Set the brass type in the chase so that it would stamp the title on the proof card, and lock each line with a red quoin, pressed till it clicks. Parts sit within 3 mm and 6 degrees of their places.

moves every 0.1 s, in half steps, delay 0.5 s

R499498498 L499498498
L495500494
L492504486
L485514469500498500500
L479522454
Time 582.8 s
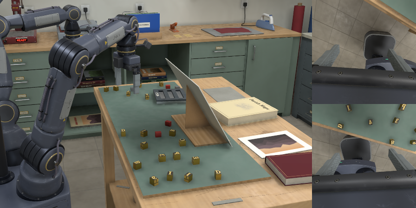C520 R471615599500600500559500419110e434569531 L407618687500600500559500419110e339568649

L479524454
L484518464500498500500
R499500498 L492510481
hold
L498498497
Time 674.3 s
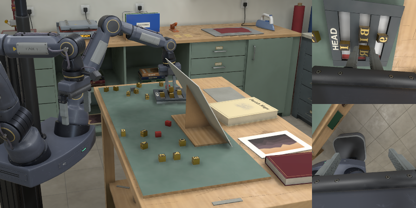C520 R432623551500600500457500410110e356568567 L518663739509600501599491510023e445577711

L494506499501500504500
L497506500500500510500
L497508500498500514500
L498506501498500511500
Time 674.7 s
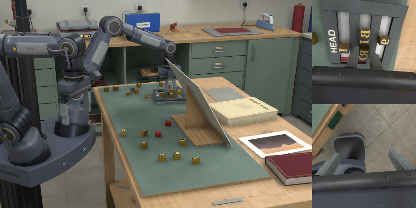C520 R432623551500600500457500410110e356568567 L518667739509600501599491510023e446577711

L497504500500500507500
L497500500
hold
hold
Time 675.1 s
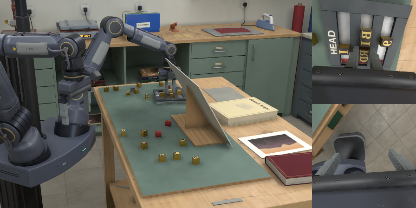C520 R432623551500600500457500410110e356568567 L518669739506600501599494510023e448578711

L497498500498500501510
L497498500498500501508
L497498500500500500500
hold
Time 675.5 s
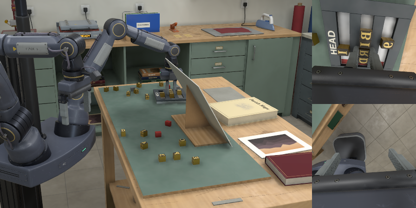C520 R432623551500600500457500410110e356568567 L518670739500600500600500510023e451580711

hold
hold
L498492501
L498480501
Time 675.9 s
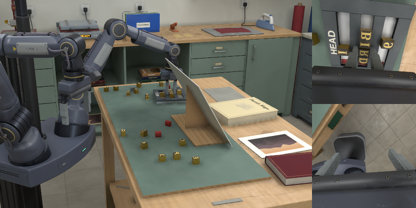C520 R432623551500600500457500410110e356568567 L518670739499600500599501510032e451580711

L500468503500500500509
L499458506
L506462525500496500500
L514474557500492500500
L523488590500490500500
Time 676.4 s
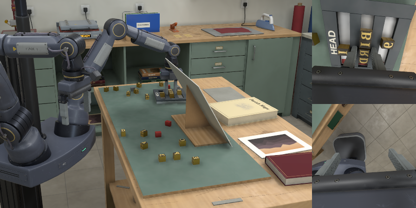C520 R432623551500600500457500410110e356568567 L518669739500600500599500510031e451580711

L529496612500488500500
L532500620500486500500
L530504614502486499500
L522514585500490497500
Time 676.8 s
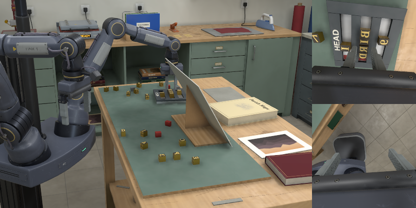C520 R432623551500600500457500410110e356568567 L519662741500600500599500511031e450580711

L512524551500494497500
L506534523
L502544506
L498544501
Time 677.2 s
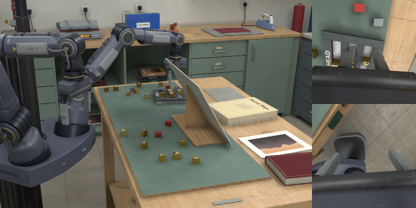C520 R432623551500600500457500410110e356568567 L525661762499600500598501520040e461592719

L497532500
L497516500
hold
hold
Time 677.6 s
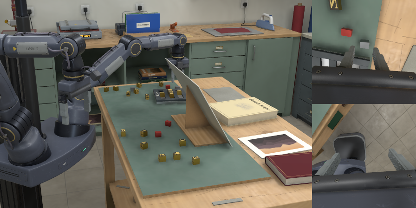C520 R432623551500600500457500410110e356568567 L529666775500600500597500524040e467604726

hold
L499496498500500500460
hold
L497498500
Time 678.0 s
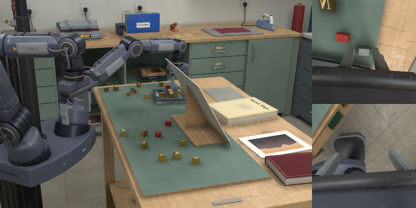C520 R432623551500600500457500410110e356568567 L529673775500600500597500524040e468605726

L497498500
hold
hold
L497492500
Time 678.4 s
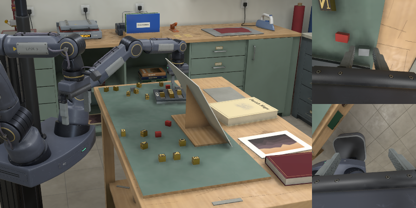C520 R432623551500600500457500410110e356568567 L529673775500600500597500524039e468605726

L497482500
L497464500
L499448498
L497442490
L498446477500504497500
L497460455501510494500
